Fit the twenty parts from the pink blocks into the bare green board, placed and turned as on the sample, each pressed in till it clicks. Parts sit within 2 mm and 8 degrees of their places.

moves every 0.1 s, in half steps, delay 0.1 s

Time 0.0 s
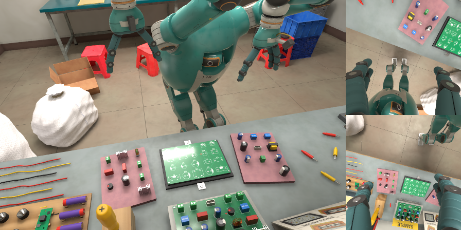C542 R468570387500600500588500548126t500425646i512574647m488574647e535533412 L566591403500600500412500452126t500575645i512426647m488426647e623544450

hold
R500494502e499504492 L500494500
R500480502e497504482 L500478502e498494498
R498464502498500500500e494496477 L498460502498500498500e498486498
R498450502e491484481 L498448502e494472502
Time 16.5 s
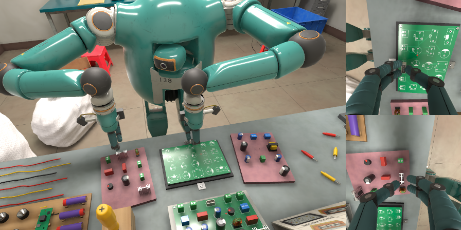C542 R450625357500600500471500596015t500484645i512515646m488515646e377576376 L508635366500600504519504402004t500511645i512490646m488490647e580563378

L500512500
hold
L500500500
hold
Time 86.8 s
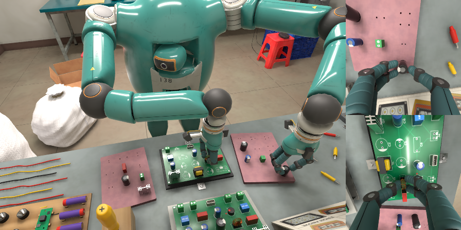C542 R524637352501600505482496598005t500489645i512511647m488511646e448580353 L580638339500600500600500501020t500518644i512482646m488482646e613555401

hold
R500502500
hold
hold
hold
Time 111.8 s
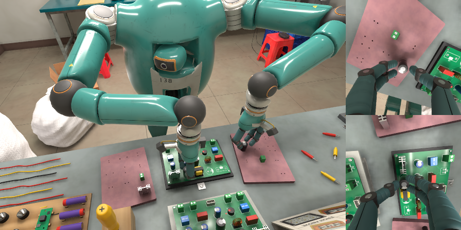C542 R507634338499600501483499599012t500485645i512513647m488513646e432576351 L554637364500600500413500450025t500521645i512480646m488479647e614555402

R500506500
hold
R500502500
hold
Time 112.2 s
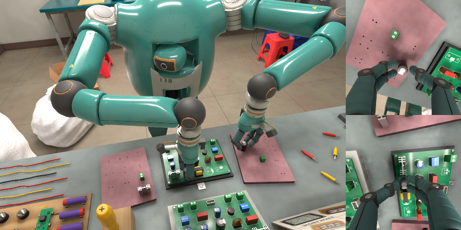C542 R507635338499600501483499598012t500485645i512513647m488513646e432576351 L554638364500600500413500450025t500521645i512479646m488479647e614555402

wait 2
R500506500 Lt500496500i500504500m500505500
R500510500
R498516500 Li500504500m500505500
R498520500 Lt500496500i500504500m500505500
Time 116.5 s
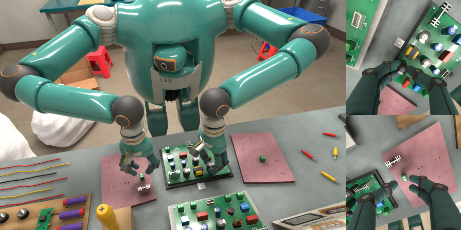C542 R472634337500600500401500514018t500482645i512518646m488517646e400570358 L521635342504600497436505577012t500515644i512486646m488487646e583558379

R500526500t500500501i500499501m500500501 L502506500i500512495
R500520500t500503500i500498500m500498500 L500504500
R500512500t500509497i500494498m500493498 L500504500
R500508500t500498501i500501501m500501501 L500504500
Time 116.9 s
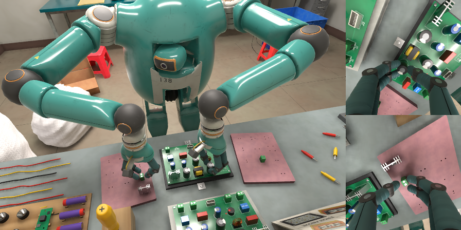C542 R472639337500600500401500514013t500485644i512515646m488515646e400572358 L521636342504600497436505577012t500515644i512486646m488487646e583558379

hold
Rt500493503i500504502
Rt500497501i500502500 L500504500
Rt500499500
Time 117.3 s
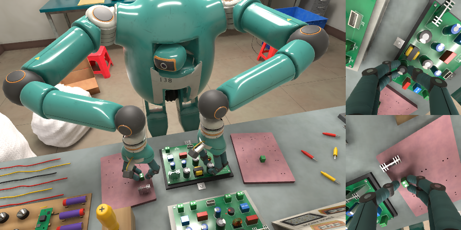C542 R472639337500600500401500514018t500482646i512517647m488516647e400572359 L521636342504600497436505577011t500515644i512486646m488487646e583558379

hold
L502502502
hold
L500500502
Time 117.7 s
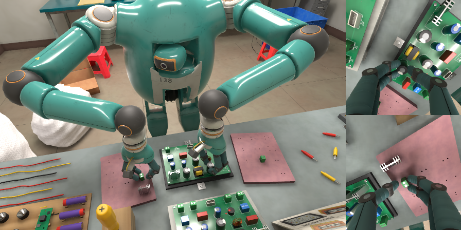C542 R472639337500600500401500514018t500482645i512517646m488516647e400572359 L522636342504600497436505577012t500515644i512486646m488487646e583559379

L498498500
L498498498
L500500496
L502500498
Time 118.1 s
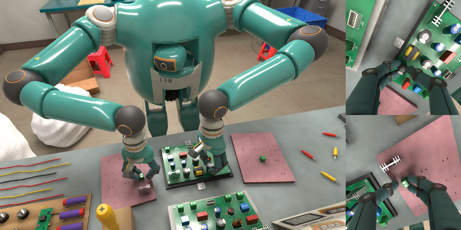C542 R472639337500600500401500514018t500482645i512517646m488516647e400572359 L521636342504600497436505577012t500515644i512486646m488487646e583558379

hold
L502500500
L502500502
hold
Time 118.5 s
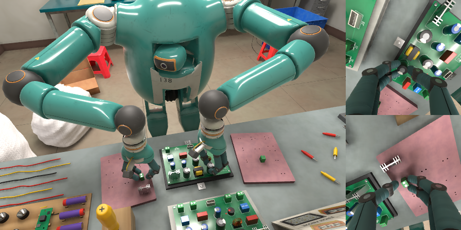C542 R472639337500600500401500514018t500482645i512517646m488516647e400572359 L522636342504600497436505577012t500515644i512486646m488487646e583558379

L500500502
L498502500
hold
L500502500
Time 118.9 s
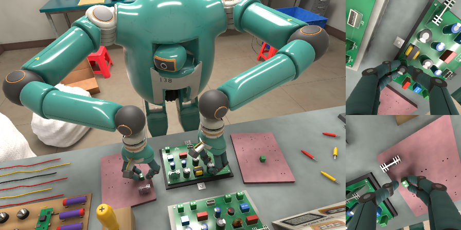C542 R472639337500600500401500514018t500482645i512517646m488516647e400572359 L521636342504600497436505577012t500515644i512486646m488487646e583559379

L500502500
hold
L500502500
hold
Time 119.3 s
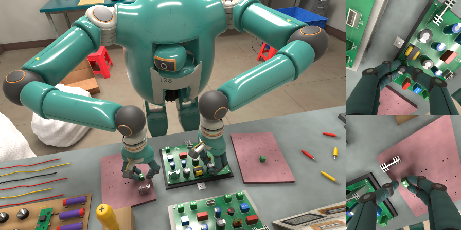C542 R472639337500600500401500514018t500482645i512517646m488516647e400572359 L521637342504600497436505577012t500515644i512486646m488487646e583559379

hold
Rt500504500i500496500m500495500 L500504500
L500510500
Rt500504500i500496500m500494500 L500516500
Rt500504500i500496500m500494500 L500520500
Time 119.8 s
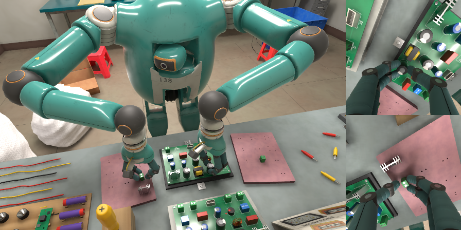C542 R472639337500600500401500514011t500485645i512514646m488512647e400572359 L521637342504600497436505577011t500515644i512486646m488487646e583559379

Rt500504500i500496500m500494500 L502520500502500500500
Rt500504500i500495500m500494499 L502516500
Rt500503499i500497499m500497499 L502504500e500494498
Rt500509495i500493496m500494496 L502494500
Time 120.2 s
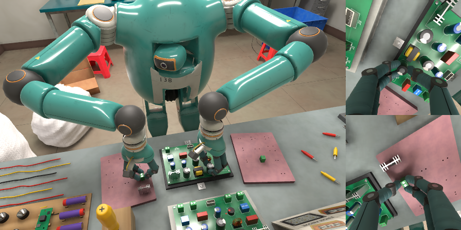C542 R472639337500600500401500514005t500488646i512511647m488507647e400572359 L521637342504600497436505577011t500515644i512486645m488487646e583559379

Rt500515492i500489494m500490494 L500492500
Rt500516492i500488495m500490495
Ri500487495
hold
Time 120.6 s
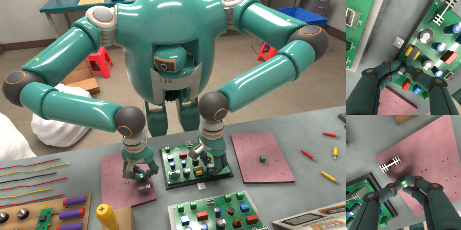C542 R472639337500600500401500514001t500490644i512511646m488505645e400572358 L521637342504600498436504577012t500515644i512486646m488487647e583558379

Ri500486494 Lt500489496i500509497m500509496
R500490502t500513494 L500498500t500496499i500503499m500503499
R500480502 L500502500t500501500i500499500m500499500
R500468500 Lt500502500i500498500m500498500
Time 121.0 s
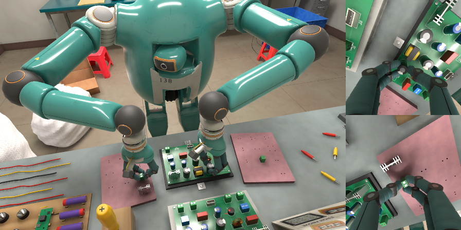C542 R472638337500600500401500514001t500490644i512512646m488505645e400571358 L521637342504600497436504577013t500516645i512486646m488486647e583558379

R500464500502502500500 Lt500503500i500497500m500497500
R506468504502510500500 Li500497500m500497500
R513478513502522500500 L500500500
R526488524500542502500 L500492502i500498500m500496500
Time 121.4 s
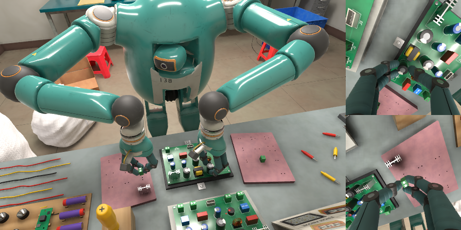C542 R473631338500600501402500520001t500490644i512512646m488505645e400568358 L521637342504600497436504577019t500519645i512482646m488483647e583558379

R537496533500562502500e527502488 L502482502t500501500i500498500
R543500540502576502500 L506482500500498500500t500502500i500498500
R545500542502582502500 L516488501500496500500
R547502544502584502500 L549494510500486502500
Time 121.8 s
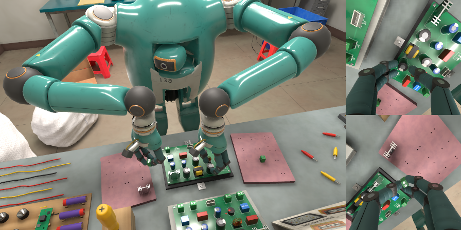C542 R481630346499600502423498564001t500490644i512512646m488505645e408570355 L522634342504600497436504576024t500521645i512480646m488480647e584556379

R549500544502584502500i500485493m500492497 L585498519500476504500
R548500546502584502500 L607500523502470504500
R549500544502584504500 L616500526502466504500
R543502542502578504500 L618500526502466502500
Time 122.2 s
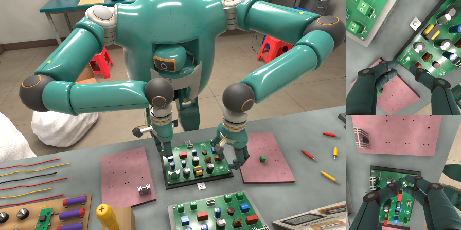C542 R492630356500600504476496597001t500490644i512511646m488505645e417575353 L542633346502600498422502563025t500521645i512480646m488480647e603555391

R537506537500570504500 L612502525504468502500
R528516526500552504500 L589502519502474502500
R517524515502532502500 L561502513502482502500
R505526506502516500500 L530508506502492500500e513494515
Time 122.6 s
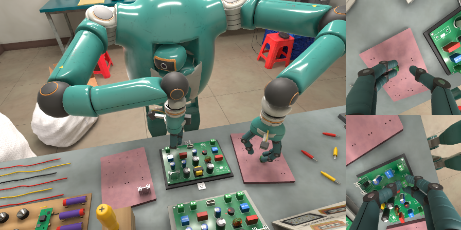C542 R499632363499600506522495598001t500490644i512511646m488505646e424579353 L564634351500600500410500544025t500521645i512480646m488480647e615553403

R500520502 L508512501
R500512500 L500508498
hold
hold
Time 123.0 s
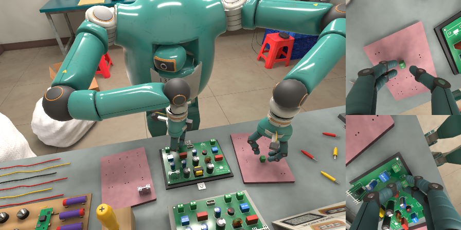C542 R499635363500600506526494596001t500490644i512511646m488505646e424581353 L566635351500600500409500542025t500521645i512480646m488480647e615553403

hold
R498502500 L500512500t500497500i500504500m500504499
R498504500502498500500m500493497 L500522502t500499500i500502500m500503499
R500506498 L502520502500502500500t500493498i500505498m500507498
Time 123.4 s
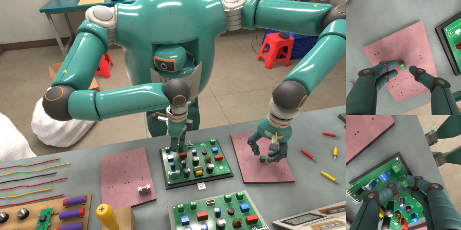C542 R499636363500600507525493597001t500490644i512511646m488505646e424581353 L566638351500600500409500543021t500520645i512482646m488482646e615554403

L500514500t500499500i500501500m500501500
R500504500 L500510500t500494499i500505499m500504499
R500506502 L500506500t500501501i500500501m500499501
R500506500 Lt500497499i500502499m500503499
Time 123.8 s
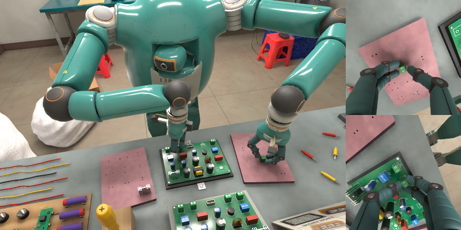C542 R499637363500600507525493597001t500490644i512511646m488505646e424582353 L566640351500600500410500543013t500515644i512485646m488485646e615556403

R500504500 Lt500502501i500498501m500498501
Lt500502501
hold
hold
R500506500 Lt500496500i500505500m500505500
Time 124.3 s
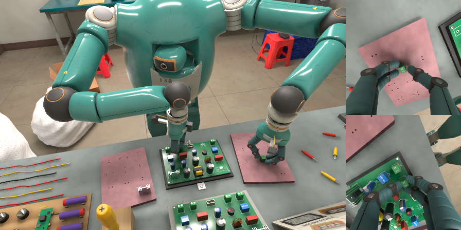C542 R499638363500600507525493597001t500490644i512511646m488505646e424582353 L566640351500600500410500543017t500517645i512484646m488484647e615556403

R500512500
R500514500 Lt500496500i500505500m500505500
R498518500 Lt500496500i500505500m500505500
Ri500485493m500495498 Lt500498500i500505500m500502500
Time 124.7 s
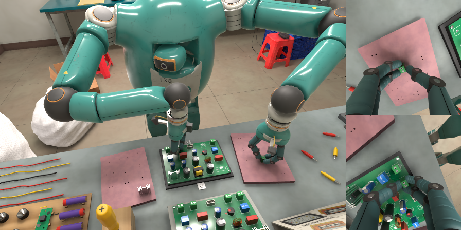C542 R499639363500600507525493597000t500491644i512511645m488504645e424583354 L566640352500600500410500543007t500513645i512489647m488488647e615556403

Lt500501500i500505500m500500499
R500502500 Li500505500m500500499
R500490500 Lt500493498i500503498m500506498
R500490500 Lt500487495i500506497m500510497
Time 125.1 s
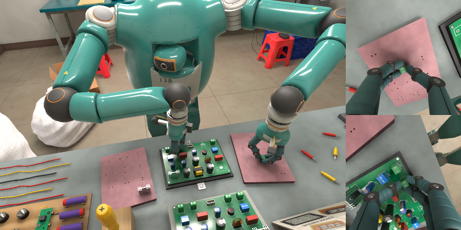C542 R499638363499600507525493597001t500490644i512511645m488505645e424583353 L566640351500600500410500543005t500513645i512494647m488489646e615556403

Lt500487495i500507496m500511497
Lm500512496
Li500507497m500513495
Rt500510495i500488495m500496498 L500500500t500489495
